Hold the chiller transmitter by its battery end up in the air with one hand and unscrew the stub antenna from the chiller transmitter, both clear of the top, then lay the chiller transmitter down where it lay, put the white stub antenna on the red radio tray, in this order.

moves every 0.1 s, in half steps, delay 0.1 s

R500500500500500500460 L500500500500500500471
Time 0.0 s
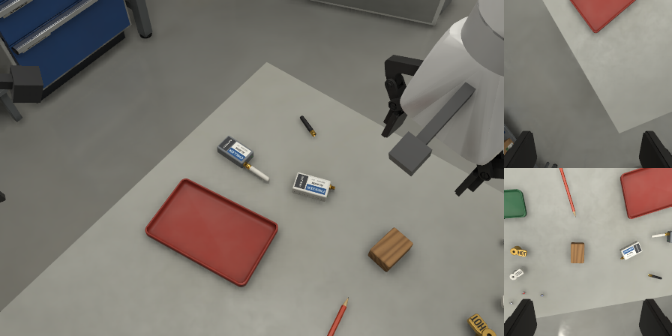C557 R544605324490599500431493572089e627537249 L425605322505599512538509408089e483539227

R501504504500502502460 L506502507500502498500
R501508512499504506460 L514508515499504496500
R501516522499508515460 L528516535499508494500
R499524533497512523460 L542524554498512490500
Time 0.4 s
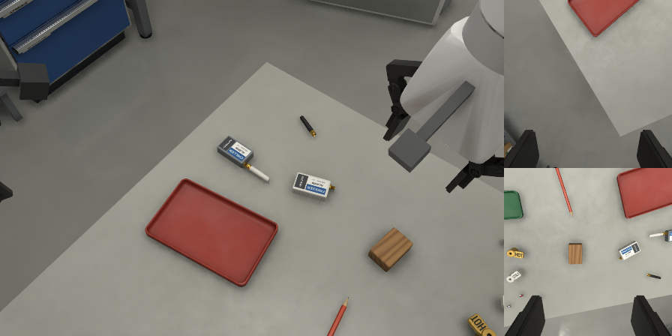C557 R544607326485599500434490574069e628537249 L428607325508599511535508407079e481538229

R501530541496516528460 L556532568497518488500
R501532545495518532464 L558538571497520486500
R499532541495518532500 L561538573497520484500
R499530541493518532500 L561540573496520482500
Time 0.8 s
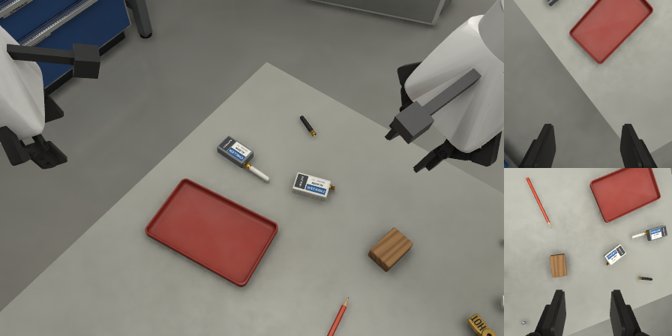C557 R544613335464593500446480582033e628537250 L440614340519598507522502403060e473536240

R498528539493516532500 L561540573497522484500
R495528536493516532500 L558542571497522484500
R495528534491516533500 L562546570496524480500
R494524530489516533500 L558548567496524480500
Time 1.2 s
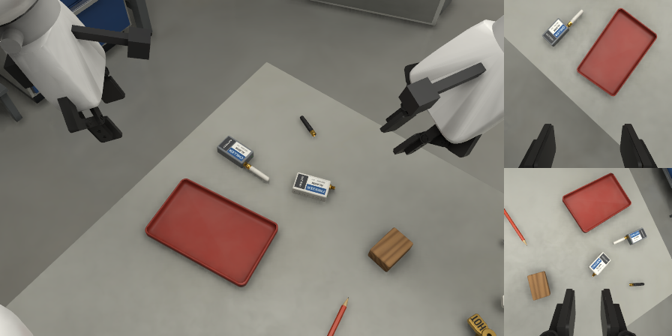C557 R543619341446584499460475588024e627538253 L451622354530595500508497400060e466537253

R494522528488516531500 L557548565496524480500
R493520526488514531500 L557550563495526478500
R491520523486512532500 L552552558495528478500
R491518523486512532500 L550552553495528478500
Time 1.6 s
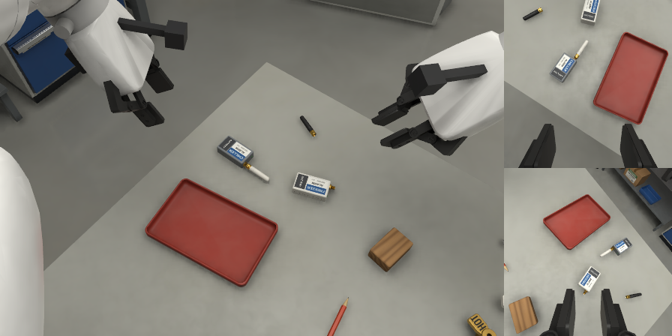C557 R542623347428570499475476594024e625539258 L463632367543590489488494401060e458544272

R490516519486512532500 L547552547495526478500
R489514517484512532500 L539554541495526478500
R489514515484510532500 L536554533495528478500
R486512513484508532500 L533552528495528477500
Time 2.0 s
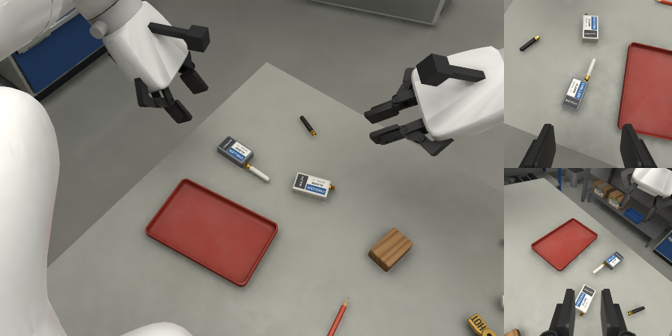C557 R540627352413549499490483598024e622542267 L474645378553580474464494407060e451561293

R486508509484508532500 L529552520495528477500
R485508507482508532500 L522554516493528479500
R487506507484506530500 L519548510496526480500
R489506504485504526500 L515544505496522482500
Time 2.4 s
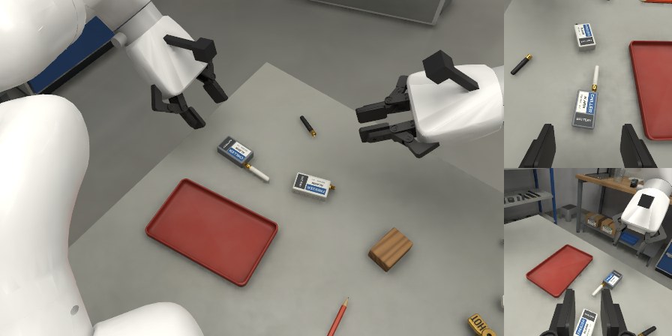C557 R537629353405531500497492600024e621545272 L479655381558571461447497415060e449576303

R490502502488502521500 L504534501497516486500
R494504499493500514500 L506522499496512491500
R496502501495500507500 L504510499
L502504498500502498500
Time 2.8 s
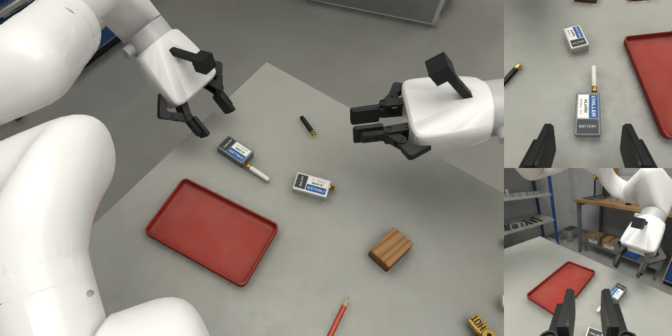C557 R535629354402518499499499600024e620548278 L480661381559565453438500422060e450591310

hold
hold
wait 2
L503508497
L507518494
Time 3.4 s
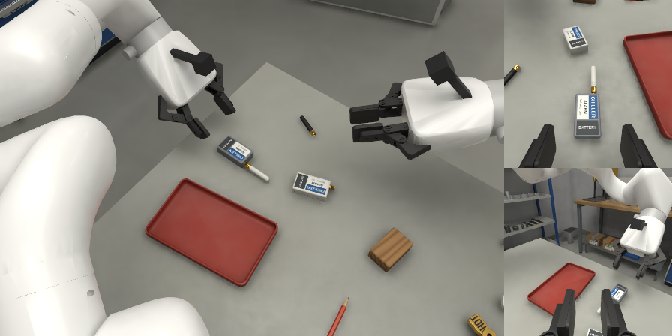C557 R535629354402518499499500600024e620548278 L481661381560565453438500422060e450591310

L512530491
L516536488
L516536488
L512532491
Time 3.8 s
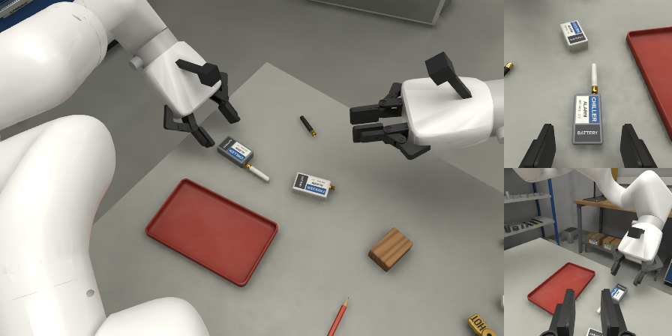C557 R535629354402518499499500600024e620548278 L483667379560565452438500422060e450591310

L507524494
L505516495
hold
L500500500
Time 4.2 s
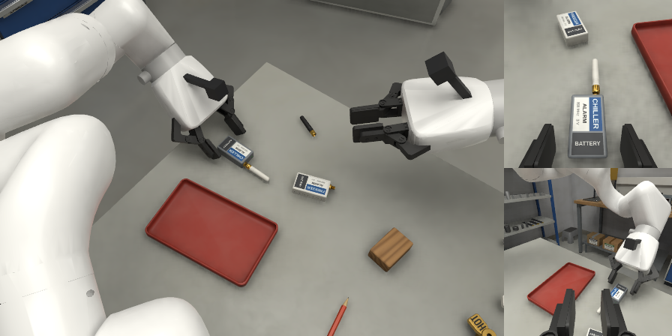C557 R535629354402518499499500600024e620548278 L485672377560565452438500422060e450590310

L500500502
hold
R500500500494502501500 L500500500500500500460
R500500500465508499500 L500500500500500500460
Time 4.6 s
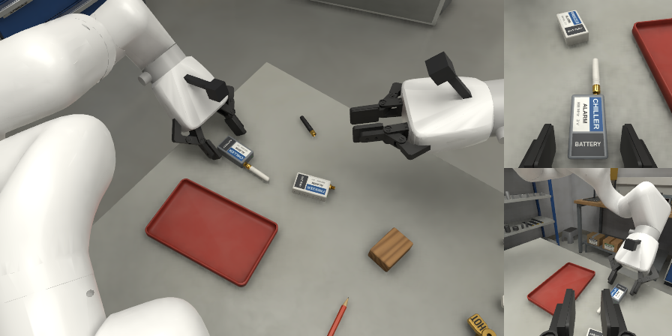C557 R535629354402518499499500600024e620548278 L485672378560565453438500422060e450591310

R500500498432512498500 L500500500500500500460
R500498500410516499500
R500500500398518500500 L500500500500500500460
R500500500394518500500 L500500500500500500460
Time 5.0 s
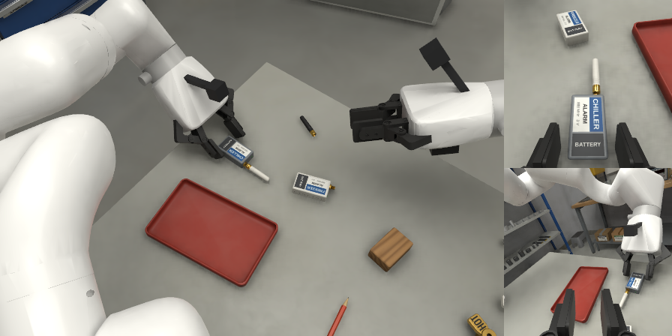C557 R535629354402518500509550586024e620548278 L485672378560565453438500422043e450591310

R500500500393518499500 L500498500500500500461
R500500502393520499500 L500486500
R500500500393520499500 L500470498500498500500
R500500498393518499500e495500497 L501446494500490498500
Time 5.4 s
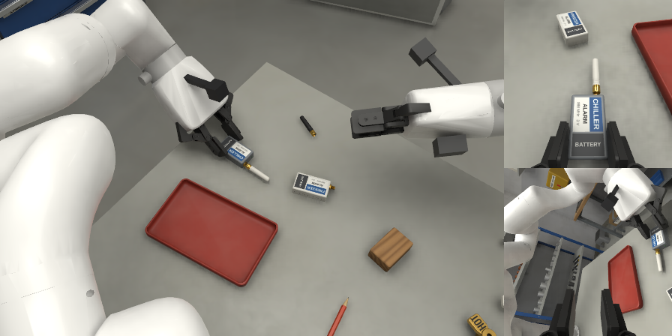C557 R535629354401517500517596523024e621548279 L485671377560565453438500422034e450588309

R502500502393518499500 L504428483497482495500
R500500500391520499500 L509416474498474492500
R500500500391520499500 L511414465498470492500
R498498498393518499500 L513422458496468493500
